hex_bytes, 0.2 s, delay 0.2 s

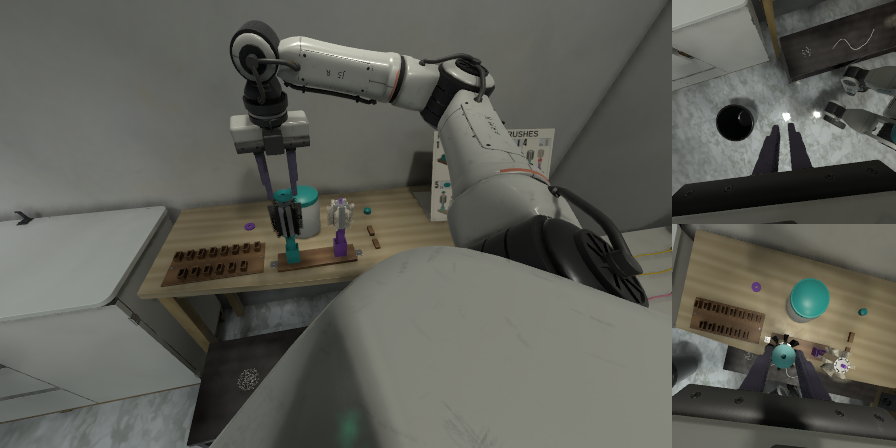R -122 279 447, -5 98 18, 96 0 27, 42. L -458 256 -104, -1 100 10, 100 0 4, 15. Base. Head -57 40. Camera 523, 0 65 76, 100 0 0

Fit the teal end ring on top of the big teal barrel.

7F8801826800800800C06800800800800800800E10800800800800800
